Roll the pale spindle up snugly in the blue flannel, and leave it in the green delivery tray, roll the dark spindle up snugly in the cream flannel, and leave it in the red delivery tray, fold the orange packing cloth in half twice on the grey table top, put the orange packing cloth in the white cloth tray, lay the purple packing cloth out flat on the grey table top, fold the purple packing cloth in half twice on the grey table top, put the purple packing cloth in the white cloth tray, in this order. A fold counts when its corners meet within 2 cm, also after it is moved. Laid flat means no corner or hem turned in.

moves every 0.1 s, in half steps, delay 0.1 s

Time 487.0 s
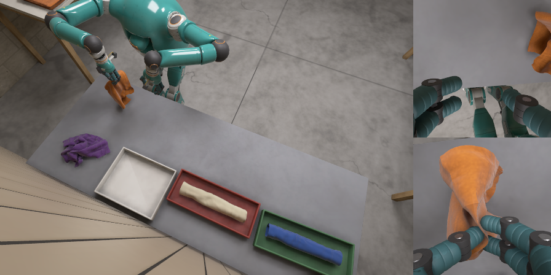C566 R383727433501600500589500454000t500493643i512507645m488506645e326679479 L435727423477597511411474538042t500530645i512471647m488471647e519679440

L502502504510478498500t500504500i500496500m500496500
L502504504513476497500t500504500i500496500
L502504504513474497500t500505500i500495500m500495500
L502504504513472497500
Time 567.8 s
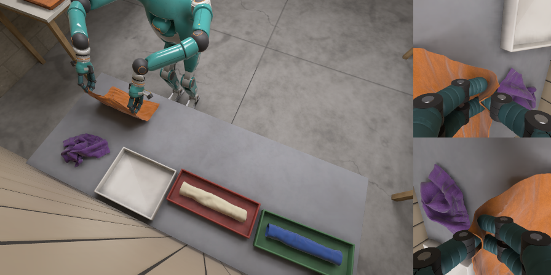C566 R348733424485584448535553577000t500495646i512503647m488505647e339687526 L414733393470584455465447423000t500506646i512497647m488497648e496683458

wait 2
R500500500
hold
R500502500 L502502501
R500506503 L502504504
R502510507 L502508510
R501512511 L503512515
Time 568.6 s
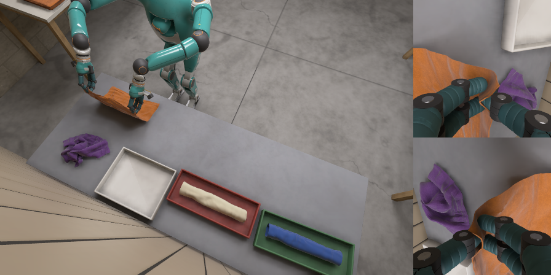C566 R348734425485584448535553577000t500495646i512503647m488505647e338687527 L414734394470584455465446423000t500506646i512497647m488497648e496683458

R501516514 L505518519
R503520515498500499500 L508520522
R506522518 L508520522498500499500
R506520518497500500500 L508520522497500500500
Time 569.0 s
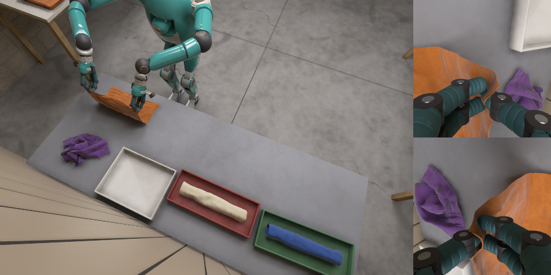C566 R348738427486584448536554576000t500495646i512503647m488505647e336689529 L416738398470584455465446423000t500506646i512497647m488497648e499683458

R507520516 L511522522
R509522518496500502500 L511522522496500502500
R509520520495500503500 L511520522495502503500
R510520523495500503500 L510520523495502503500
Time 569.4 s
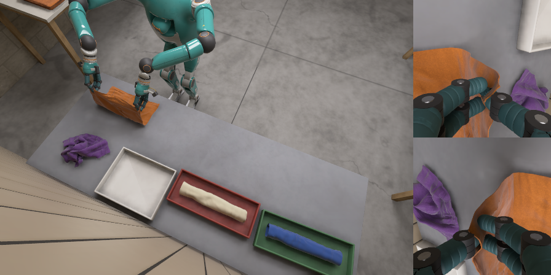C566 R350742431485583446535556575000t500495646i512503647m488505647e333690532 L417742402469583453465444425000t500506646i512497647m488497648e504684458

R511522522496500502500 L510522523496500502500e514498501
R511522522496500502500 L511522522496500502500
R511522522494500501500 L511520522496500502500
R510520523493500502500 L511522522496500502500
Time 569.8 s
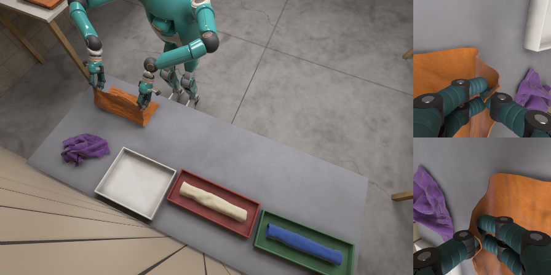C566 R352747436483580442534560573000t500495646i512503647m488505647e330692535 L420747407467580450466440427000t500506646i512497647m488497648e508684458

R510522523495500503500 L509522520495500503500
R511522522496500502500 L509522520495500503500
R509522520496500502500 L511522522495500503500
R509522520495500503500 L511522522493500502500
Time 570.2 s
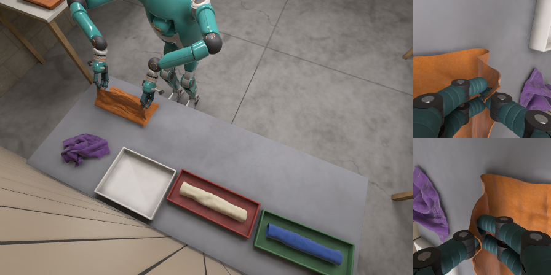C566 R355751441482577439533563570000t500495646i512503647m488505647e327694538 L422751412466577446467437430000t500506646i512497647m488497648e512686458

R511522522493500502500e491508511 L510522523493500502500
R508524522493500502500 L509522520495500503500
R509522520493500502500 L509522520495500503500
R509522520493500502500 L509522520493500502500
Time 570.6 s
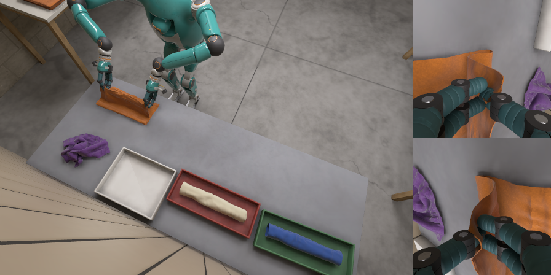C566 R356756445480573435531568567000t500495646i512503647m488505647e325697541 L424756416464574443469433433000t500506646i512497647m488497648e515690459

R509524520495500503500 L509524520493500502500
R509524520493500505500 L509524520492500504500
R509522518492500504500 L509522518e512512502
R507520516 L507520516495500503500e504510501
